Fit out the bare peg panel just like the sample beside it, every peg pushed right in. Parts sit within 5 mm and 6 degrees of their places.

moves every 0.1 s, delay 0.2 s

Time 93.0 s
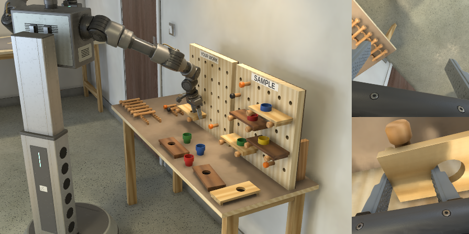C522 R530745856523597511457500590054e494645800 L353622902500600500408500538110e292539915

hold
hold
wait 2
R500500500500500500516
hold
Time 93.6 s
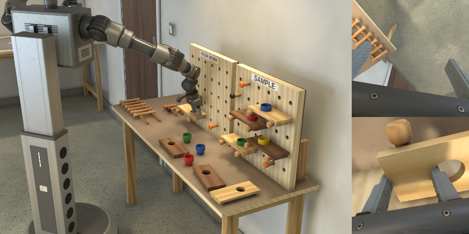C522 R530745856523597511457500590053e494645799 L353622902500600500408500538110e292539915

R499499500
R499499500
hold
hold
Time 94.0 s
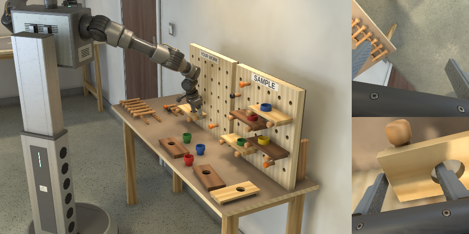C522 R530745856523597511457500590069e494644799 L353622902500600500408500538110e292539915

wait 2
R500498500
R498490499
R495480498
R489470498
R482466501500500500468
R472475510501500499500
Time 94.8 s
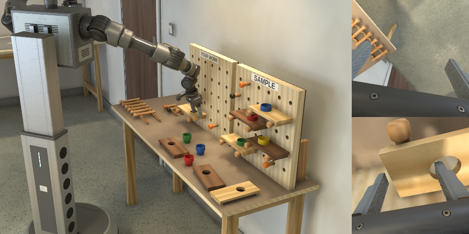C522 R529740856523597511457500590069e496641796 L353622902500600500408500538110e292539915

R462489519501500498500
R451504528501500498500
R445511535501500497500
R441516539501500497500e486527535
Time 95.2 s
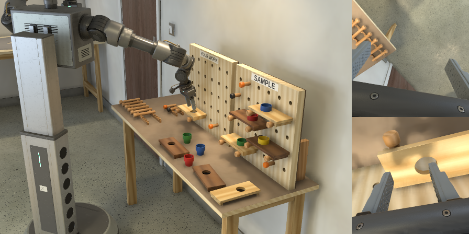C522 R517731860525596513457500590039e496641796 L353622902500600500408500538110e292539915

R440516539502500496500
R440515539502500496500
R440515538502500496500
R441515538502500497500
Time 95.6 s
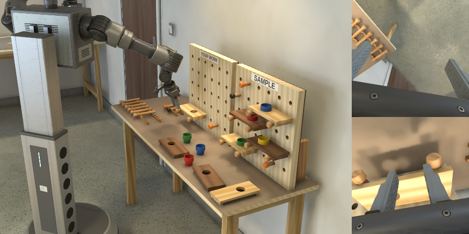C522 R494737875530594515457500590037e489652811 L353622902500600500408500538110e292539915

R442515537501500497500e465527546
R441515538502500496500e458530542
R441515539502500496500e449537534
R445514534502500496500e447537522
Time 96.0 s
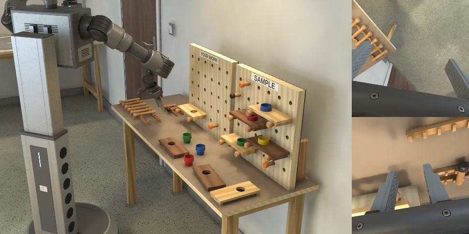C522 R470743891534593516457500590037e475664828 L353622902500600500408500538110e292539915

R452512529501500497500e452531516
R464509522501500498500e465520510
R477507514501500498500e478512506
R489503507e490505502
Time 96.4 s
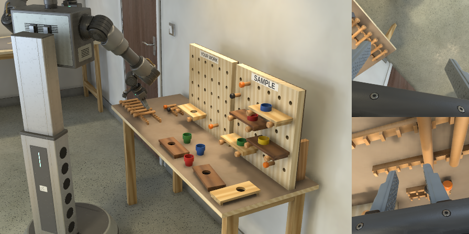C522 R449749904538591518457500590037e456676836 L353622902500600500408500538110e292539915

Re497502500
hold
R500500500
hold
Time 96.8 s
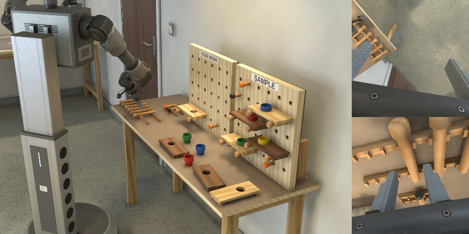C522 R445750907540590519457500590037e453678837 L353622902500600500408500538110e292539915

R502505501
R506513503
R510521504
R511525505
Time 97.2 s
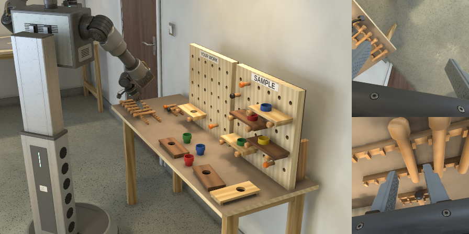C522 R445751907540590519457500590037e454677838 L353622902500600500408500538110e292539915

R512525505
R510521504
R507515503500499501462
R503508502
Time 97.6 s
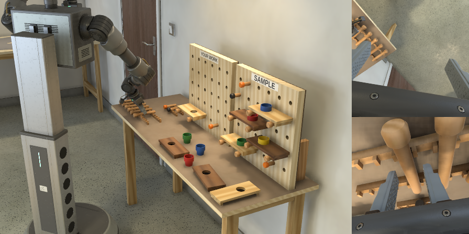C522 R450761909540590519457500590037e454675841 L353622902500600500408500538110e292539915

hold
hold
hold
hold
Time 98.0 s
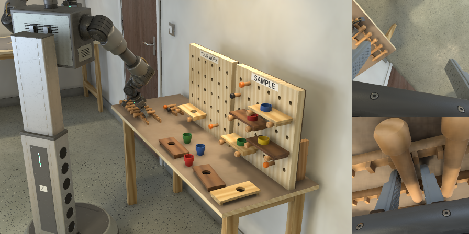C522 R451764910539590519456500590018e454675841 L353622902500600500408500538110e292539915

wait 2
R500495500
R501487499
R504477495
R509468489e516498486
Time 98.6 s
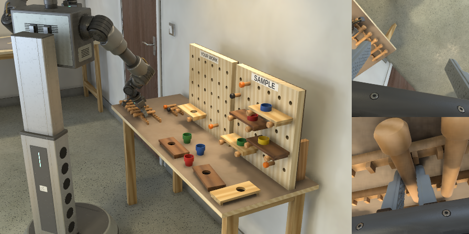C522 R451763910539590519456500590018e455675840 L353622902500600500408500538110e292539915

R519464480e521498477
R531464469e526498467
R539469459e526499458
R542470456e519505451
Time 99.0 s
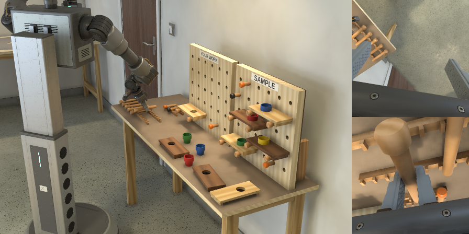C522 R456750904539590519456500590018e463674831 L353622902500600500408500538110e292539915

R544473454e514506449
R545476453
R546479451
R546483451
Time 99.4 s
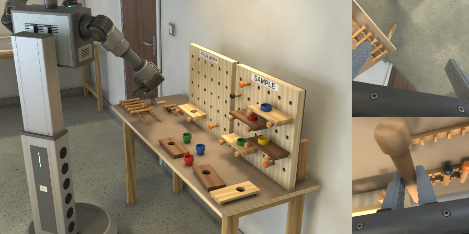C522 R472739887539590520456499590018e470675812 L353622902500600500408500538110e292539915

R546488451
R547492450e531463442
R546495450
R546496450
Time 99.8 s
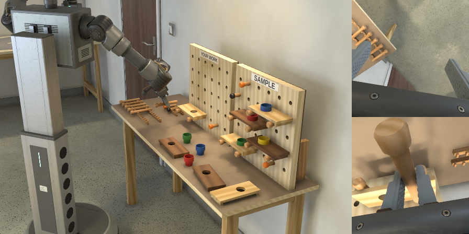C522 R491733868539590519456500590018e482664791 L353622902500600500408500538110e292539915

R546497451
R546497451
R543496455
R538495461
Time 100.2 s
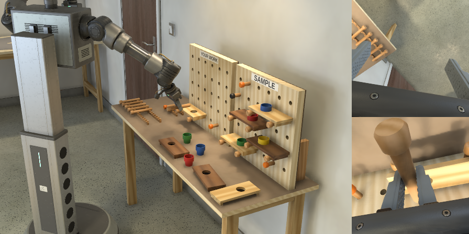C522 R509731848539590519456500590018e489646772 L353622902500600500408500538110e292539915

R532495475
R531496490
R528498503
R523499509
